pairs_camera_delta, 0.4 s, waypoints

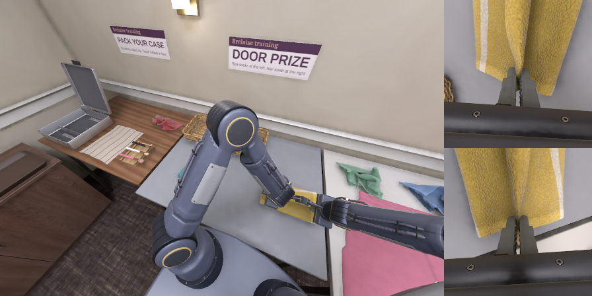R 403 267 653, 16 31 94, 32 -91 24, 4. L 228 216 698, 16 30 94, -32 92 -24, 4. Base. Camera 1518, 0 -67 -74

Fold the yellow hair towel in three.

R: position x=-4 y=+21 z=+7 rotation rx=+2.0 ry=+0.6 rz=-0.6 grip=+24 | L: position x=-5 y=+22 z=+7 rotation rx=+1.8 ry=+0.4 rz=-0.4 grip=+24 | base forward=+0 left=+0 turn_left=+0.0
